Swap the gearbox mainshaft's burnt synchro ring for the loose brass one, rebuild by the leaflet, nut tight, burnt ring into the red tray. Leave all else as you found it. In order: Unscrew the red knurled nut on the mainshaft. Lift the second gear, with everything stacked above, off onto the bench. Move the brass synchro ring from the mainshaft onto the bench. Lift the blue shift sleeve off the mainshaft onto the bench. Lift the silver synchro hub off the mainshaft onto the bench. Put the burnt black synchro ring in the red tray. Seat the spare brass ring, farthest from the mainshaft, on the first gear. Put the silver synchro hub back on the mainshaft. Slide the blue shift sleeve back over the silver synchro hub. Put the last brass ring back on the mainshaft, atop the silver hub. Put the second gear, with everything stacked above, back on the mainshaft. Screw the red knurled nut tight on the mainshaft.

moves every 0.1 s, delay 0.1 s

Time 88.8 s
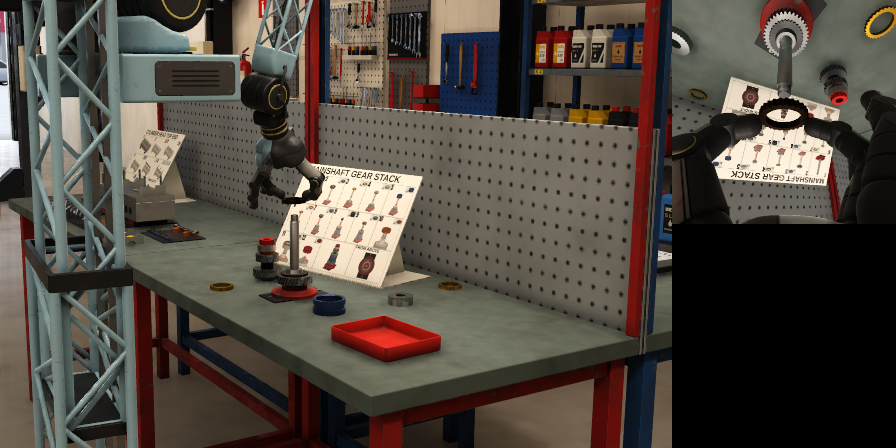C510 R474568785521587544409500543046t500464659i530595676m500533662r470595676e485395750

R517493477501502501500e518494478
R523508469502504502500e534511479
R527519463502505503500e545524477
R528522460502505503500e547529473
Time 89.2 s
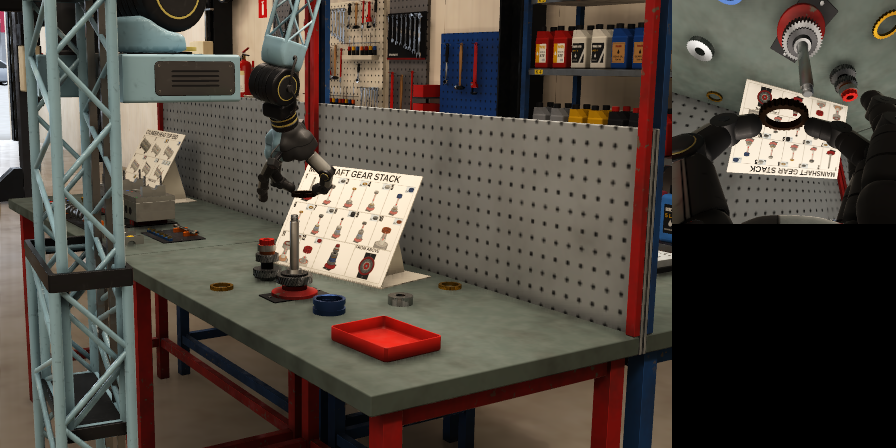C510 R483569773521587544412497547046t500464659i530595676m500533662r470595676e496397741

R527523458502505502500e548531469
R526523458502506502500
R525523458502506502500
R525523458503505503500
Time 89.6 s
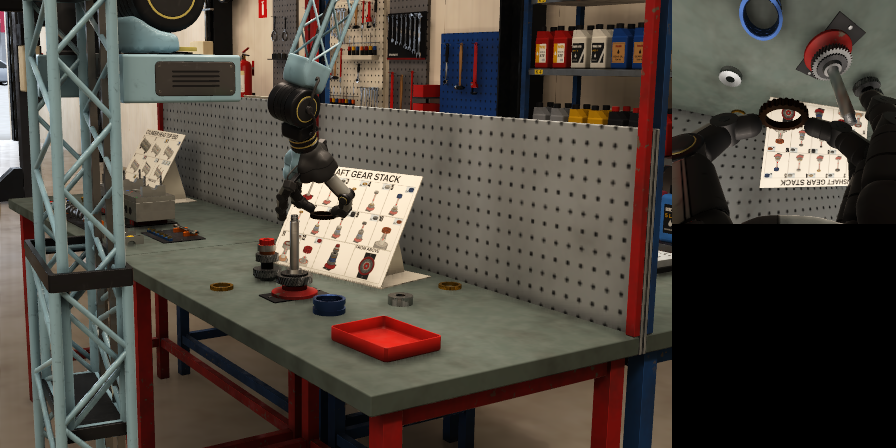C510 R494579756522587545416493554046t500464659i530595676m500533662r470595676e515409728

R524523457503505503500e539530454
R523523455502506502500e535530452
R521523455502506502500
R520523455502505502500
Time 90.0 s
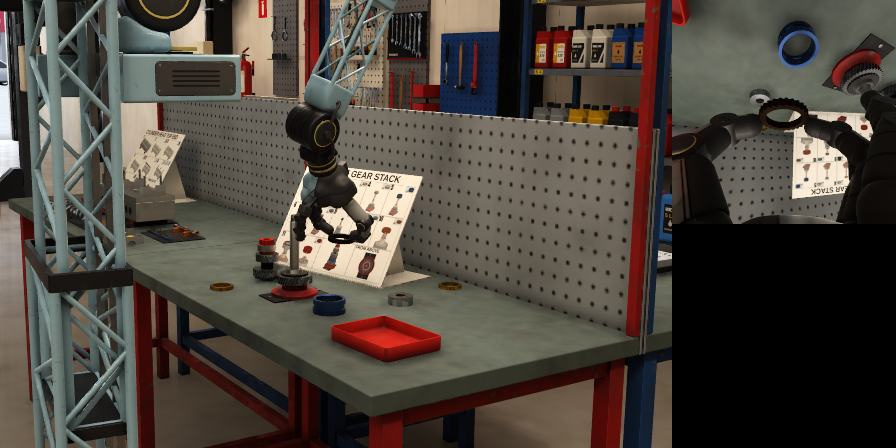C510 R504589738522586546421488560046t500464659i530595676m500533662r470595676e530422709

R520523455502505502500
R519522454502506503500e519524447
R518522454502506503500e516523443
R516522453502505502500e513522443
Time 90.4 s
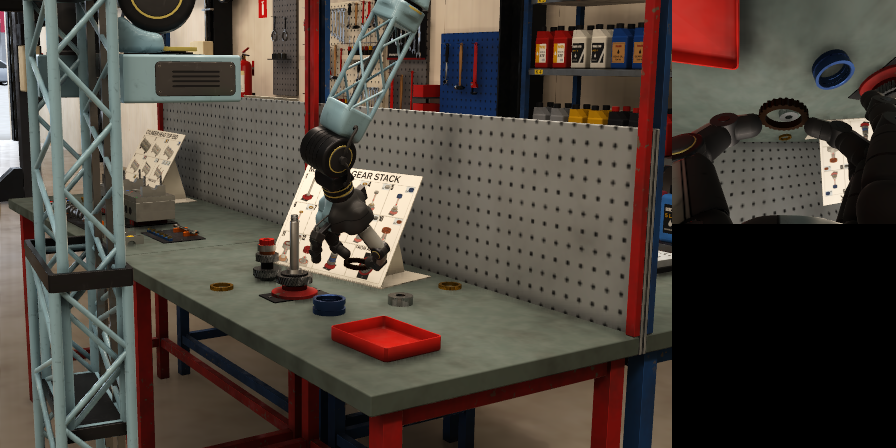C510 R513599719523585547426483565046t500464659i530595676m500533662r470595676e539432687

R516522452502505502500e509522445
R516521454502505503500e505520447
R514520457501505503500e502518452
R513518464501505502500
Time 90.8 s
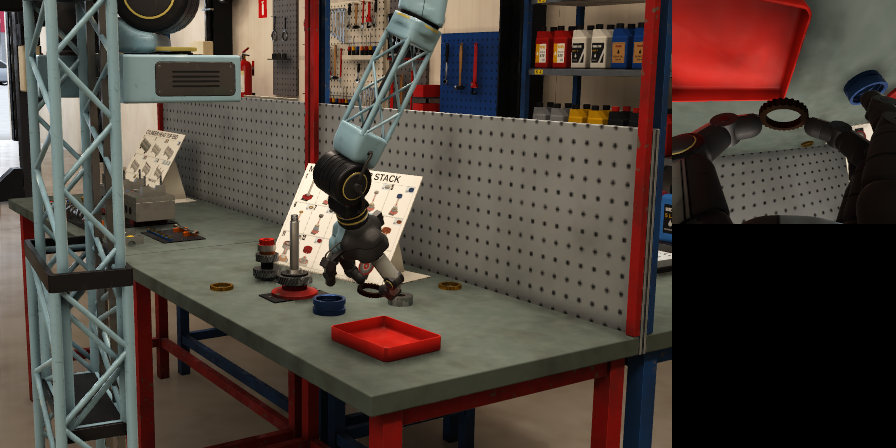C510 R519607702523585548431479569046t500464659i530595676m500533662r470595676e541438669

R508516476
R504513489501502501500
R501508497
hold
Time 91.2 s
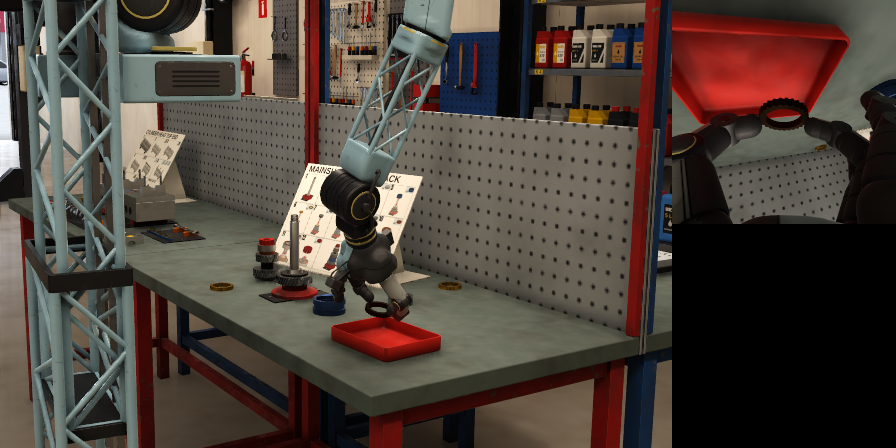C510 R522613694523584549434477572046t500464659i530595676m500533662r470595676e542445656

hold
hold
hold
hold
R499506499
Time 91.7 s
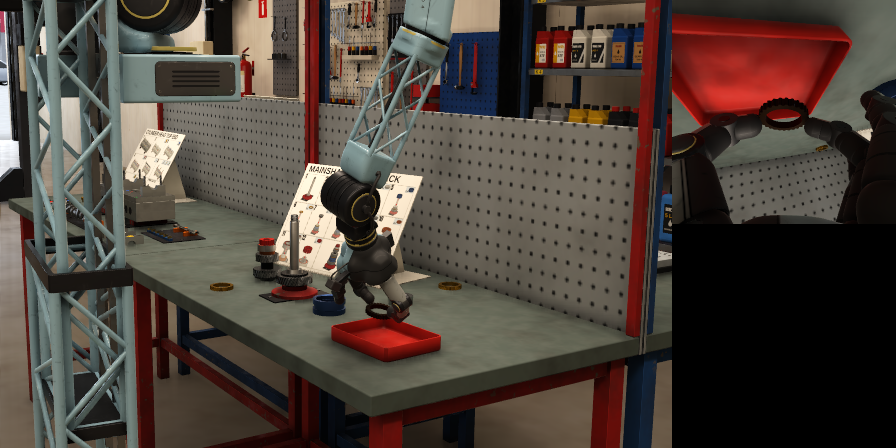C510 R522613693523584548435477572046t500464659i530595676m500533662r470595676e542445657

R498513498
R498522498
R498527498499500499500
R499524498
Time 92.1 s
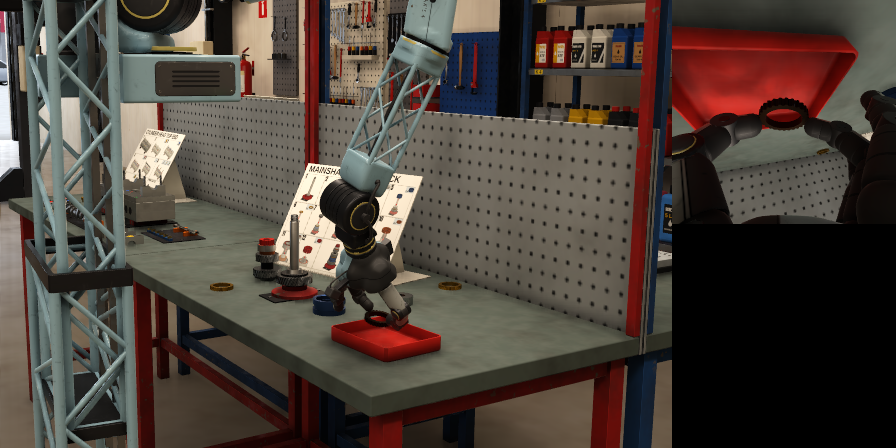C510 R521620693524584548434477572046t500464659i530595676m500533662r470595676e543454657

R499516499t500504499m500494498
R500506500500500500500t500501499m500498499
Rt500500501m500500501
R500499500t500499502m500501502
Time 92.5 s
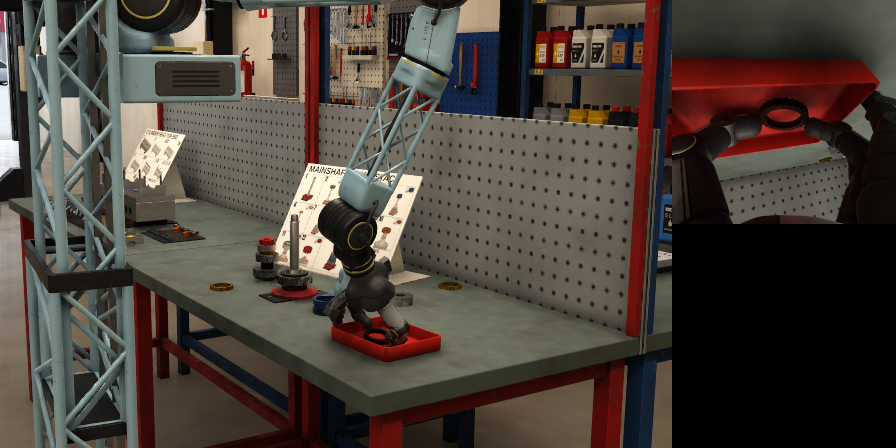C510 R521626692524584548434478572046t500464659i530595676m500533662r470595676e544458657

Rt500498503m500502503
Rt500497504i500513493m500504503r500513493
Rt500497503i500517491r500519489
R500499500t500499500i500517490m500503501r500519488
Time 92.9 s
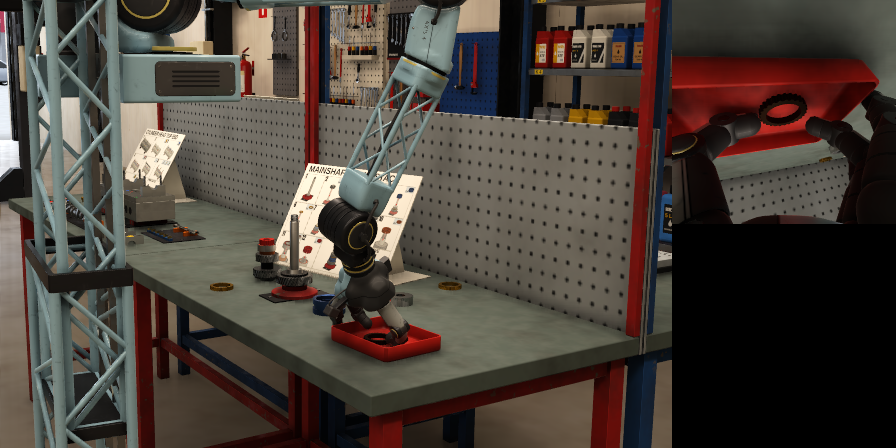C510 R521626692524584548434478572052t500461663i530602673m500536665r470602673e544458658

R500494500t500498502i500514490m500503502r500515490e499494496
R500487500t500498501i500511492r500509493
R500477500499498500500i500509494r500506495
R501469503499497500500t500499500i500506496r500503497
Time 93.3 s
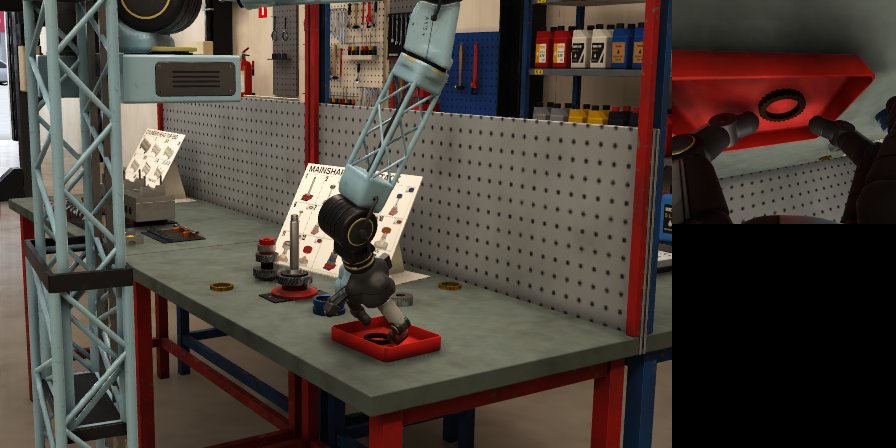C510 R521622692524585548434478572057t500459665i530620661m500539667r470620661e543453657

R506467511498495500500
R512471519497494499500i500501499
R520483532497493499500i500501499r500505496
R526494542497492499500i500501499e497482539
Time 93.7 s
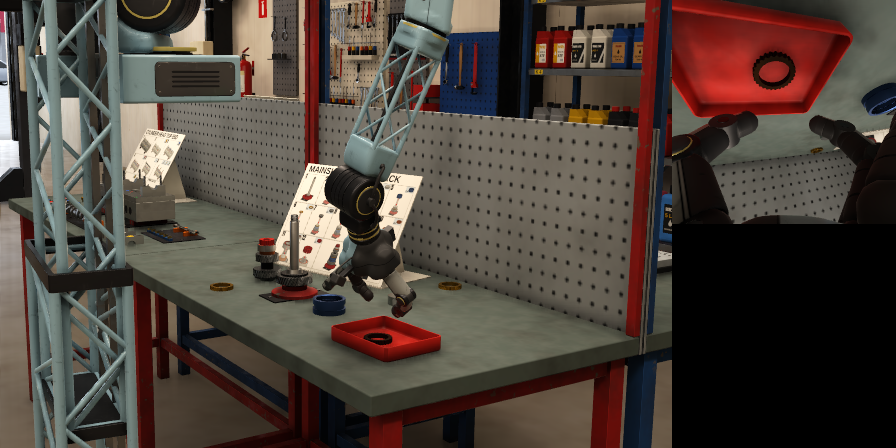C510 R524609698521586546429481567058t500458665i530624658m500539667r470620661e541438668

R529501547496491499500r500504496e497488541
R529502547496491499500t500502497m500498497
R528502547496492499500t500503499m500496499r500500499
R529502547496492499500t500507498i500495504m500489497r500495504
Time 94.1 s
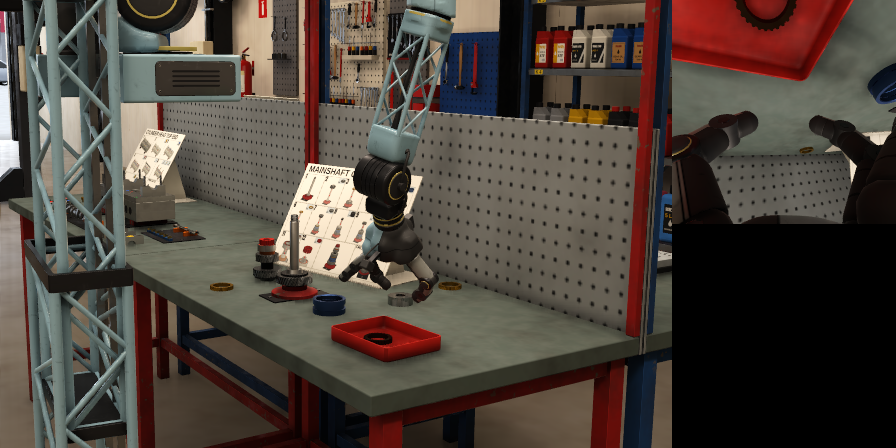C510 R536610717517588545420485559055t500460664i530624657m500538666r470624657e540434684

R529502548496492498500t500501499i500500499m500499500r500501499
R529502547496492498500t500503500i500498502m500494498r500498502
R529502548496492499500t500497499i500503497m500505499r500503498e496502523
R529502547496491499500e498505516
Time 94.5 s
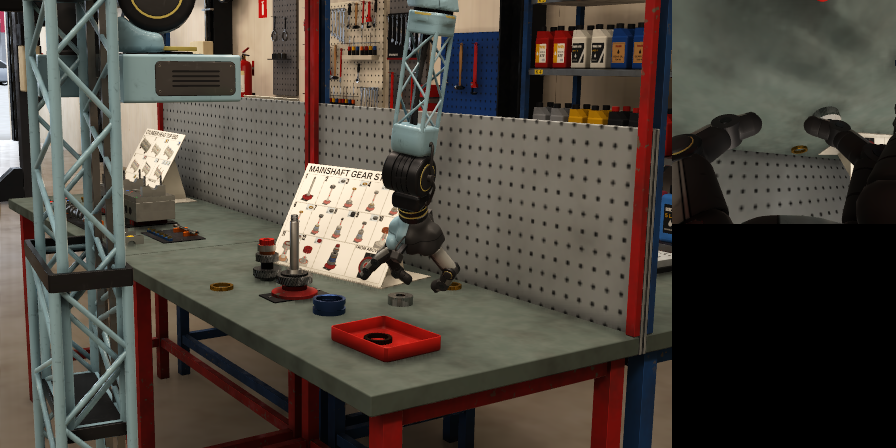C510 R548611737513590541414490550045t500463662i530623658m500532664r470622659e538434697

R529502547496491499500e499508513
R529502547496492498500e501512509
R528503548496492498500i500501500e503517504
R527503547496492499500
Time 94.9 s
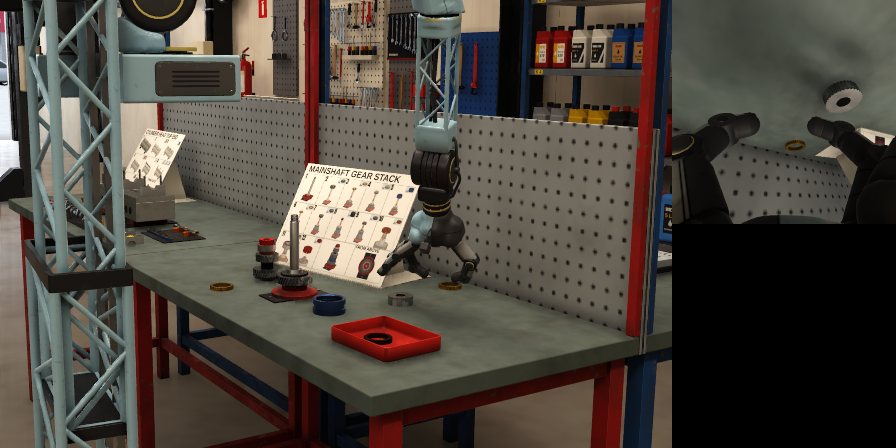C510 R559612757510592537408494539053t500461662i530624657m500537664r470625657e538439700

R525504547497492499500
R521504546497493499500
R515505542498495499500
R510506538
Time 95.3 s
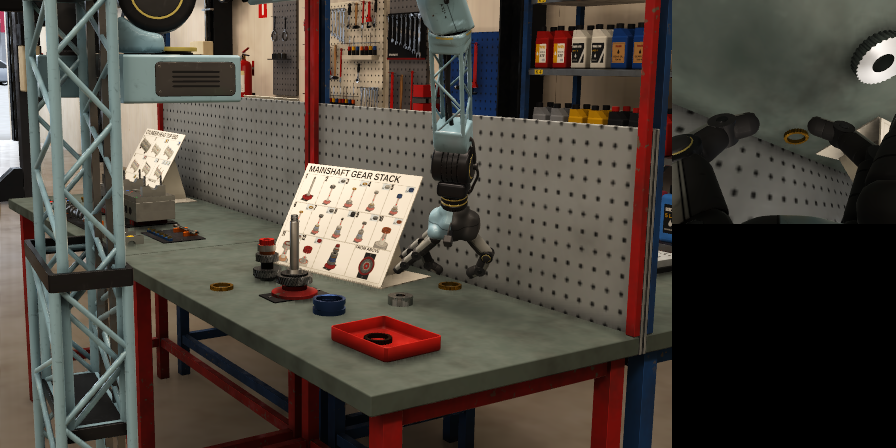C510 R569614777507594533404497528053t500460662i530625657m500537664r470625657e540450700

R506507535
R504508536
R502508536
R501508534
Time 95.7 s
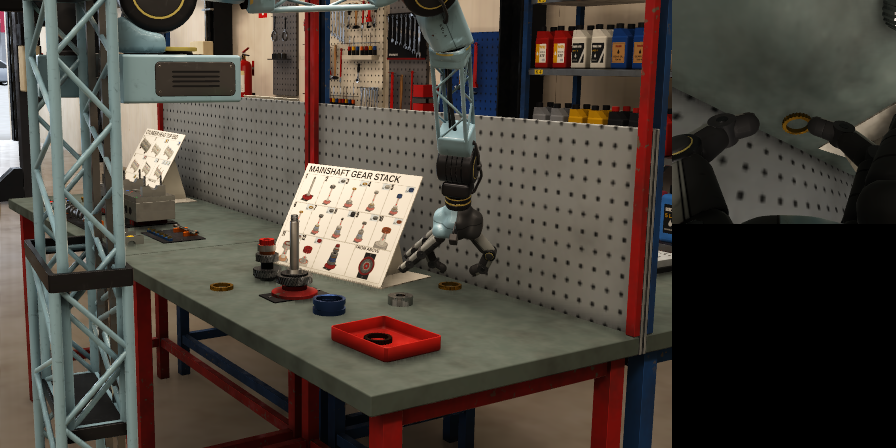C510 R571617792507594533404497527053t500460662i530625657m500537664r470625657e539459707

R500507526
R500504518
R500502509
R501500503
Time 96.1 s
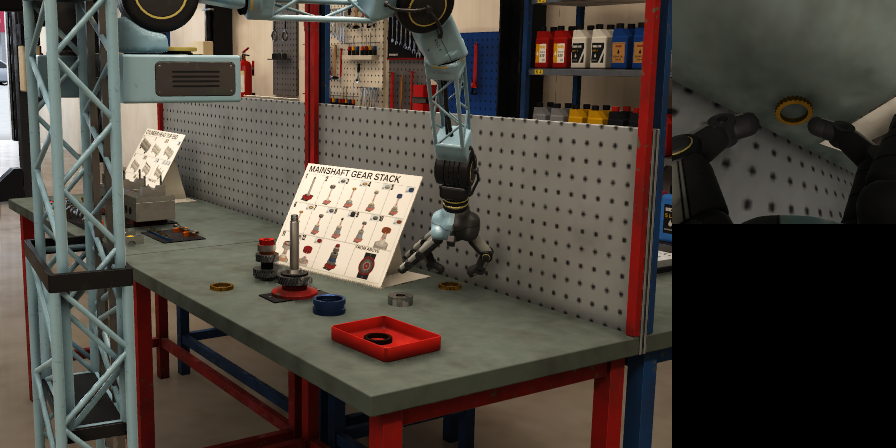C510 R571619802507594533404497528053t500460662i530625657m500537664r470625657e537464713

hold
hold
R498501505
R497504510500501500500
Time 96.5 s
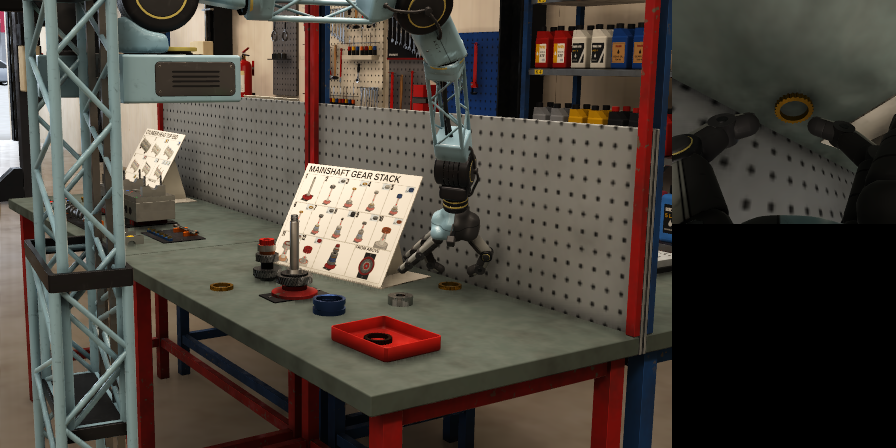C510 R571619803507594533404497528053t500460662i530625657m500537664r470625657e537464713

R495508515
R495511517500502499500
R496514512
R498516506
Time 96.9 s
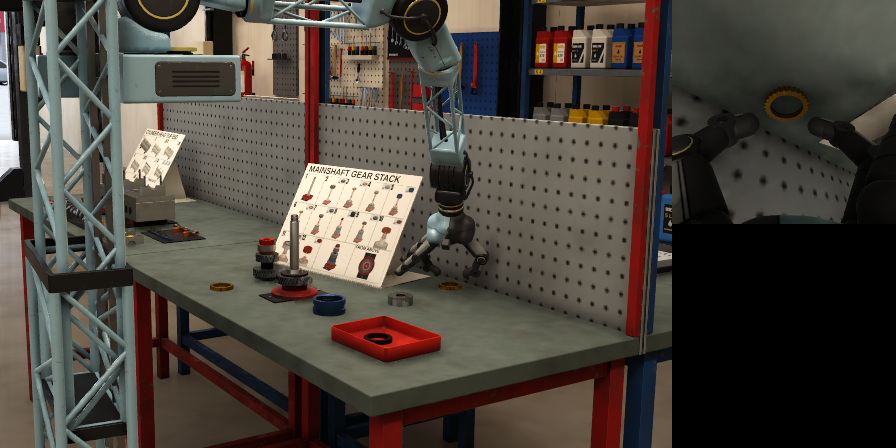C510 R569624809508594533405498530053t500460662i530625657m500537664r470625657e534468720

R500515501
R500512500
R500506500
hold
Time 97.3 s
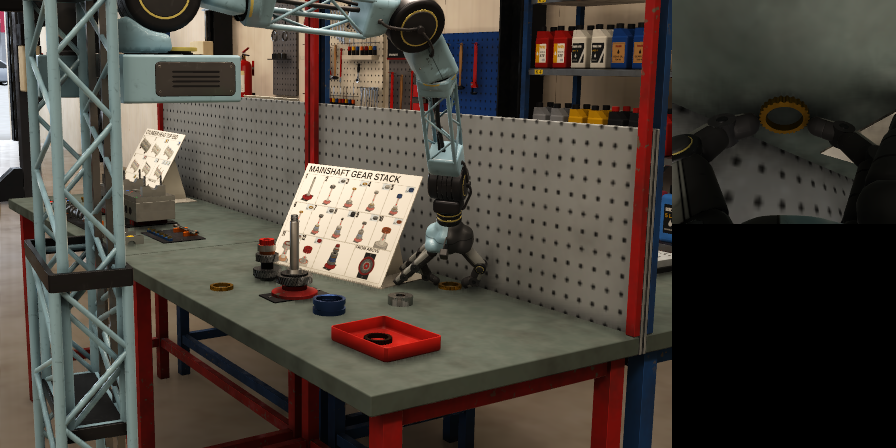C510 R569628809509594533405498530053t500461661i530625657m500537664r470625657e534472721

hold
Rt500500501
hold
Rt500502498m500498497
Rt500505497m500495496
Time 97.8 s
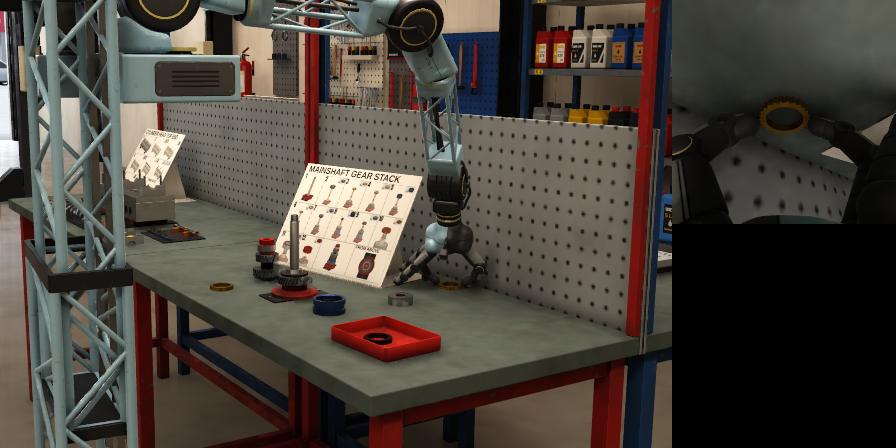C510 R569628809509594533405499530052t500461661i530625657m500537663r470625657e534472721

Rm500495497
Rt500500501m500499500
Rt500501501i500498502m500496500r500498502
Ri500495504r500496504
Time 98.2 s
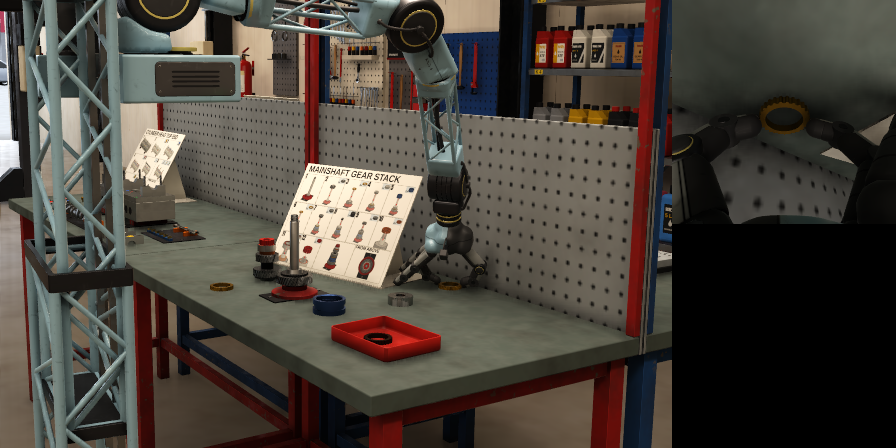C510 R569629809508594533405498530048t500463660i530624658m500534661r470624658e534473721

Rt500503499i500494505m500496498r500495505
Ri500495504r500495504
Ri500493505r500496503
Rt500504497i500493505m500495498
Ri500492506r500501499
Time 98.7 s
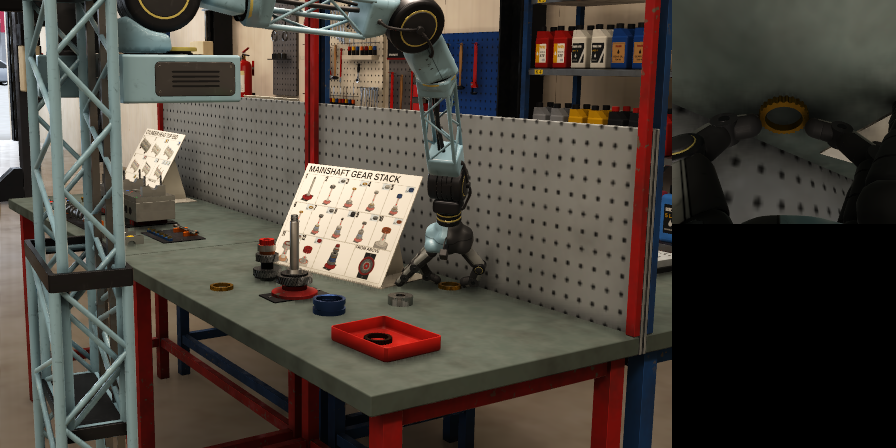C510 R569628809508594533405498530047t500464659i530620661m500533660r470615666e534473721

hold
R501497499t500504498i500492506m500494498r500503498
R501492499m500493497r500501499
R502487495t500505498i500492506m500492497
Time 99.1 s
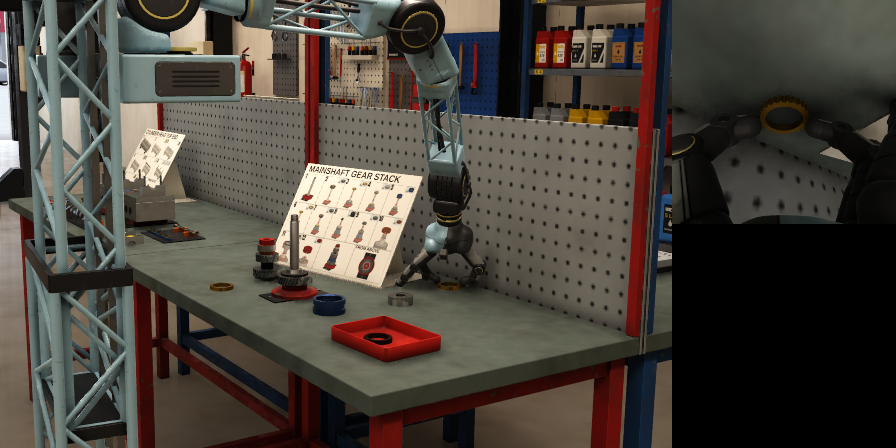C510 R569628809508594533405497530047t500464658i530615664m500534660r470613667e534471720

R504483489i500492505m500491497r500499501
R508481475t500506498i500492505m500490497r500499500
R510480463i500492504m500489496r500499500
R502473459501500500500i500492504r500498501
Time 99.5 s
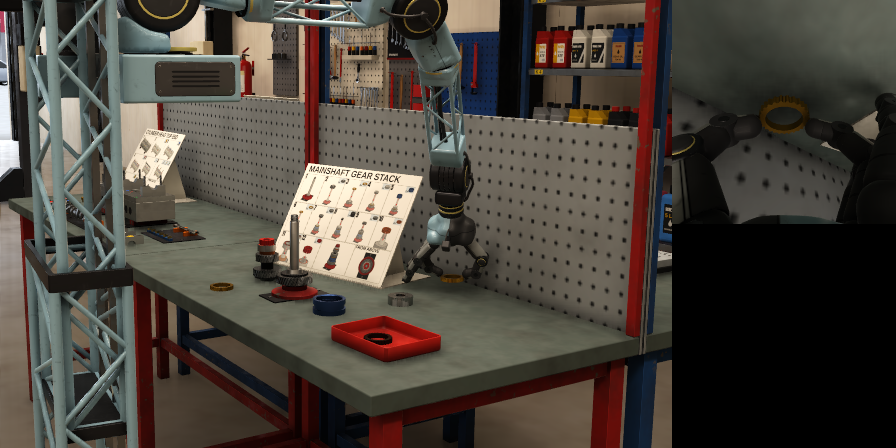C510 R571621802509594533405498530047t500464658i530605671m500533661r470610669e537462714

R492465463502501500500i500493504r500493504
R482459469i500494503r500492505
R476457472501502500500
R472456475501502500500i500497501r500495503
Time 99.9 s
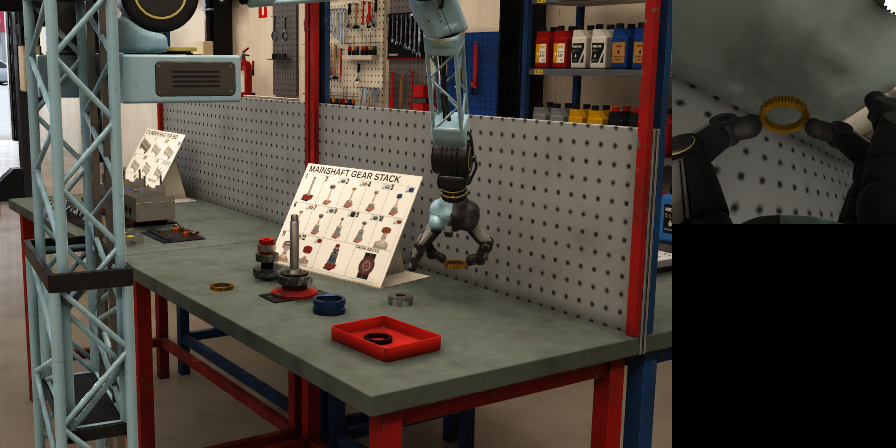C510 R568606787510593535405498531047t500464658i530597675m500533660r470603673e535439710

R469457478501502499500
R462461484501502499500
R456465490501502500500
R451471497501501500500
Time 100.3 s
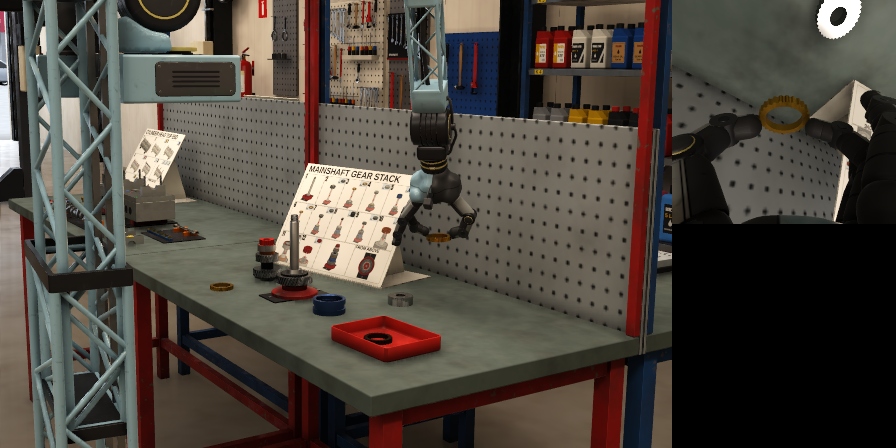C510 R554589779513592538406499534047t500464658i530595676m500533660r470600675e522415720

R449475502501501499500
R447479507501502499500
R446481509501502499500
R446482509501502499500
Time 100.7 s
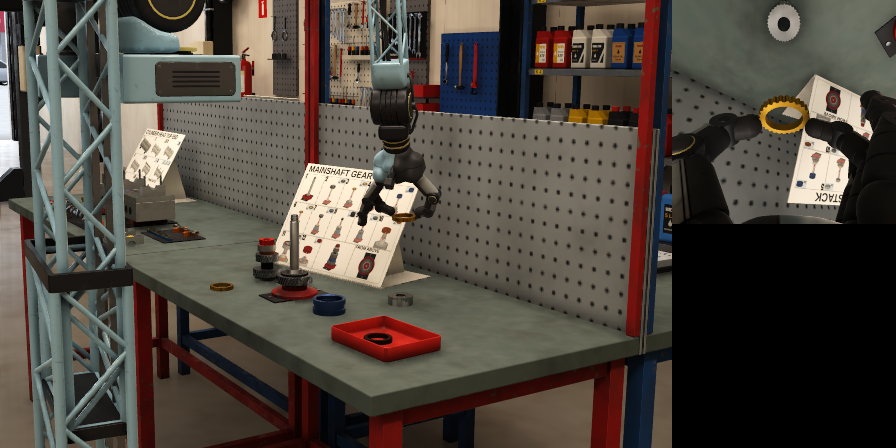C510 R535580779515591539407499536047t500464658i530595676m500533660r470599675e509404733

R447481508502502499500e458479528
R446481508
R446482508501501499500
R445487508501502499500
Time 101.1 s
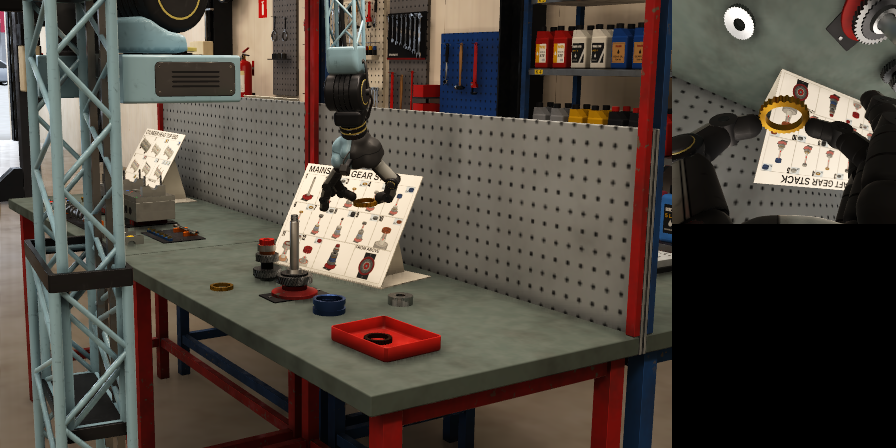C510 R510571783517589541408500539046t500464658i530595676m500533660r470599675e486393748

R444492507502502499500
R444498507502502499500
R446504505502502499500
R454511504501501499500
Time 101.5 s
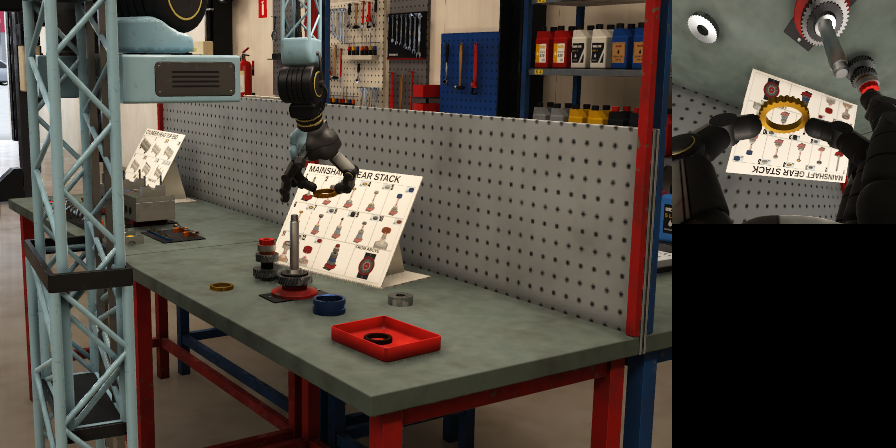C510 R490568785519588543409500541046t500464658i530595676m500533660r470599675e471392757

R464516503
R480518502e490520520
R492516500501500500500e501518513
R499509499e504511506
